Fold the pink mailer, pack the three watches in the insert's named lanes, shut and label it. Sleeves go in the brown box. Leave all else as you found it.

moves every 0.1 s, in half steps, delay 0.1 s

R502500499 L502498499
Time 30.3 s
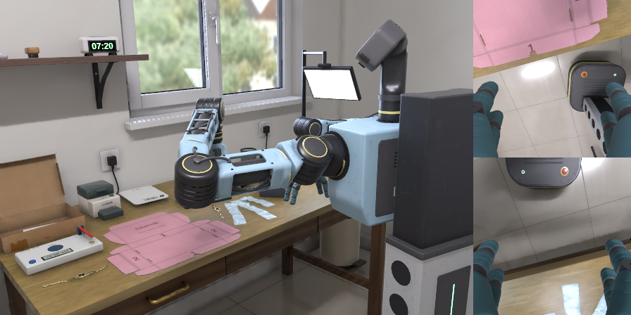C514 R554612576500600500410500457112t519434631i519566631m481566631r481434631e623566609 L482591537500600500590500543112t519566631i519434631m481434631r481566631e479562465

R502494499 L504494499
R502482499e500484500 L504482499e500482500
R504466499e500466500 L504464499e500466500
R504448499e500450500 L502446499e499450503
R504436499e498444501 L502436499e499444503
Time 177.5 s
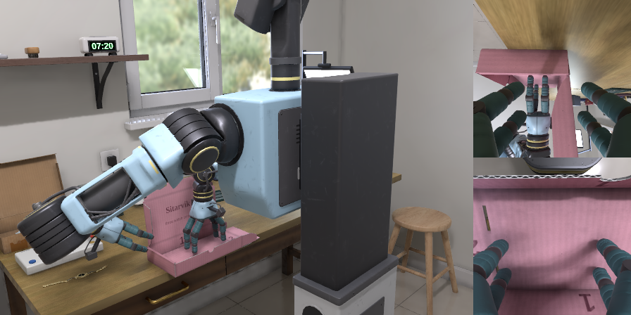C514 R473636550500600500428500431092t519446632i519555632m481555632r481445632e548577569 L429620520559557557431500572062t519539631i519462631m481461631r481539631e423568419

R523442505t500510499i500490499m500490499r500510499 L513480447455440502500i500477500r500523500
R527446512t500510500i500489500m500489500r500510500 L522478447453436500500t500512499m500486499r500514499
R522462512t500512500i500488500m500488500r500511500 L520482461467452500500
R514480508t500512500i500488500m500488500r500512500
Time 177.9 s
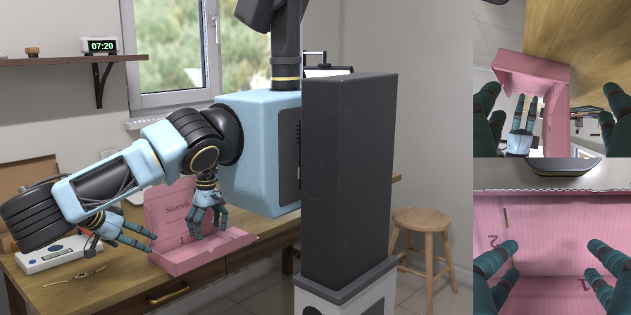C514 R477626551500600500428500431068t519459631i519543631m481543631r481456631e551574572 L429617511540572557412513545112t519565631i519435631m481435631r481565632e422555406

Rt500512500i500488500m500488500r500511500
Rt500512500i500488500m500488500r500512500
Rt500512500i500488500m500488500r500512500
Rt500512500i500488500m500488500r500512500
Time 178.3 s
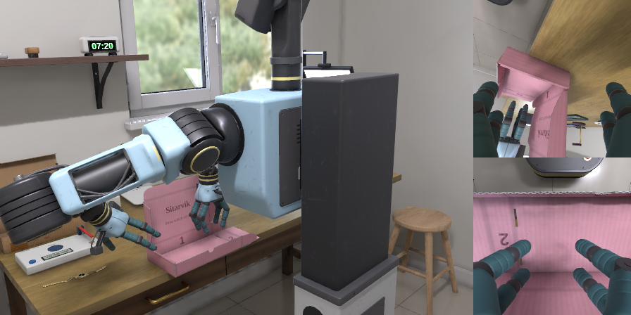C514 R478624552500600500428500431040t519474631i519529631m481529631r481469632e551573573 L430616509536574557408516537112t519566631i519434631m481434631r481566631e422553405

Rt500506500i500488500m500489500r500513500
Rt500505500i500494500m500495500r500506500
R504500501i500495500m500495500r500506500 L504500498
Rt500511497i500486495m500486495r500514495
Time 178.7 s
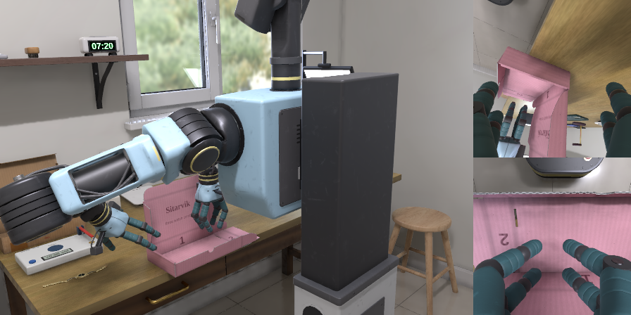C514 R478624551500600500428500431020t519482631i519518631m481519631r481480632e551573573 L430616509536574556408516537112t519566631i519434631m481434631r481566631e422553405

Rt500501499i500498499m500498499r500503499 L506498497
Rt500498500i500501500m500501500 L504498498
Rt500495501m500505502r500496502
hold
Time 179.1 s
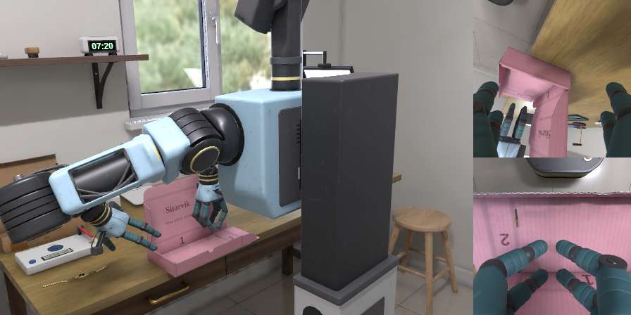C514 R478624552500600500428500431013t519485630i519514630m481514630r481486630e552573573 L430616509536574556408516537112t519566631i519434631m481434631r481566631e422553405

hold
R516490512497500503500 L524496492482478499500
R529480524493500507500 L545492487465456500500
R541478538491500510500 L562490495453438500500
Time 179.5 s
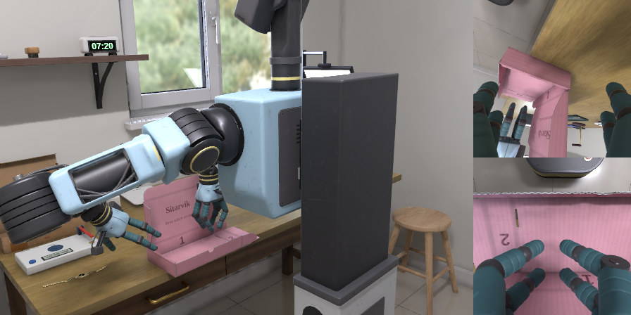C514 R479623553499600499428499431016t519484631i519516631m481516631r481484631e554573574 L431616508533577555407518531112t519566631i519434631m481434631r481566631e422552405

R546480545489500512500 L568492511449432502500
R547486549489500512500 L565494527449428502500
R546488550489500512500 L560498539449426505500e482572620
R546490550489500512500 L554500547449426505500
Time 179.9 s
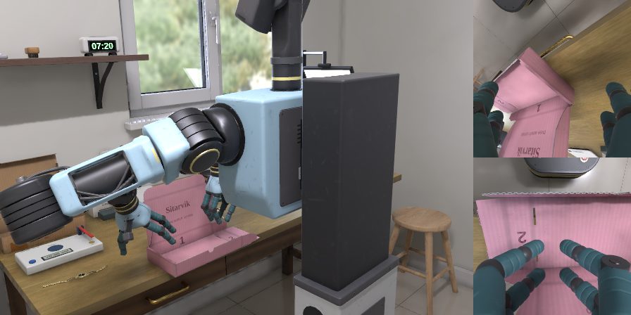C514 R485621558494600494428491431016t519484631i519516631m481516631r481484631e563571576 L441616509518589541402521496112t519566631i519434631m481434631r481566631e421557411

R546492550489500512500 L552502553448426504500
R546492551489500512500 L550502555448428504500
R547492549489500512500 L550504555449432502500
R544490546489500512500 L549506553462448503500
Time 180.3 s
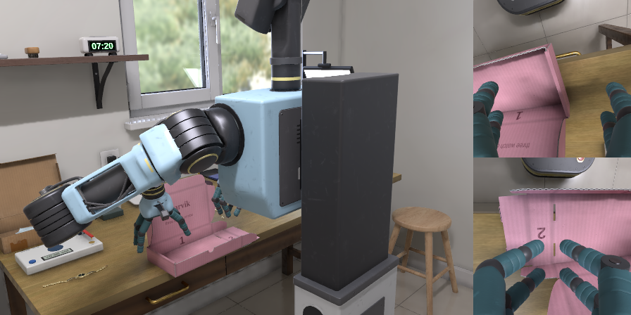C514 R492619567487598488429482432016t519484631i519516631m481516631r481484631e575568578 L448616516504598518413512452112t519566631i519434631m481434631r481566631e420568435

R540492542491500510500 L547512552476466502500
R531492534491500510500 L543518551
R524494525491502510500 L539526547
R515496514 L534534545499498501500
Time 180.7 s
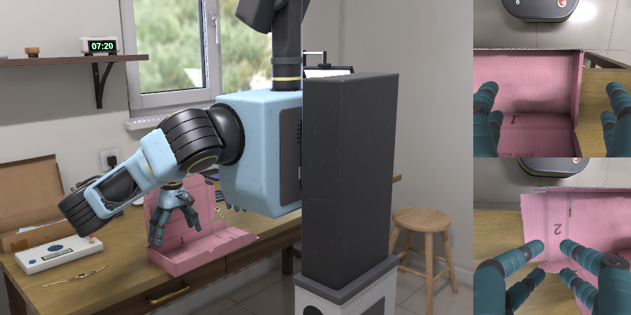C514 R498618574481596482431474433016t519484631i519516631m481516631r481484631e585564577 L456618525500600500427500432112t519566631i519434631m481434631r481566631e425573455

R507498507496500504500 L531542540500500500500
L525550534
L519556526
R500498497 L513558518
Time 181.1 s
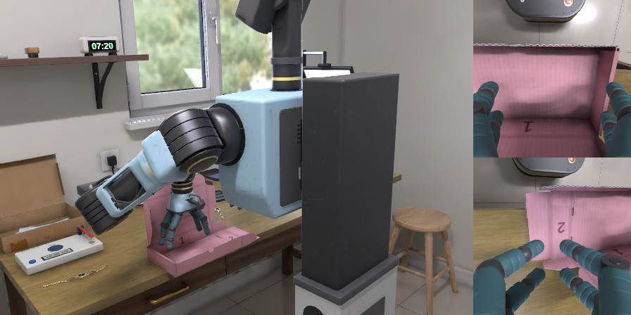C514 R500618576478595479431469434016t519484631i519516631m481516631r481484631e588563577 L461625532500600499428499431112t519566631i519434631m481434631r481566631e430575463

L509556508
L506546503
L503536500
L501530499
